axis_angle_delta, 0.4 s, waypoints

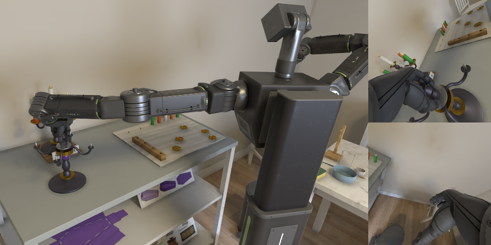R 482 -300 1184, 0 0 -100, 100 0 0, 81, tips 13 -10 103, 18 89 104, 3 90 105, -11 90 102, -24 88 86. L 189 762 1009, 1 0 -100, -98 20 -1, 28, tips 14 -19 105, 20 -60 105, 5 -59 105, -8 -33 49, -17 -33 44. Base. Camera -803 595 1543, 87 -25 -42, -24 -97 9

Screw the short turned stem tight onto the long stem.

right position: 0.1 0.1 0.0; rotation: 0.87 0.49 0.06 0.1
left position: 0.0 0.1 -0.2; rotation: -0.01 0.06 1.00 12.2; gripper: 2.9; thumb: -0.1 0.1 0.0; index: 0.0 0.0 0.0; middle: 0.0 -0.2 0.0; ring: -0.1 -0.1 0.5; little: 0.0 0.0 0.3
base: 0.0 0.0 0.0
